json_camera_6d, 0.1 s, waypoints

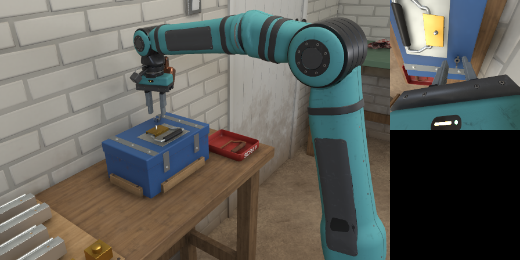R -124 -64 1147, 4 90 43, -95 -10 30, 34. Camera 603, -4 -90 -43
{"arm": {"position": [-0.124, -0.064, 1.147], "rotation": [-0.319, 0.414, -0.853, -0.947, -0.105, 0.303], "gripper": 0.034}}

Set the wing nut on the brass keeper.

{"arm": {"position": [-0.125, -0.064, 1.159], "rotation": [-0.272, 0.418, -0.867, -0.962, -0.082, 0.262], "gripper": 0.028}}
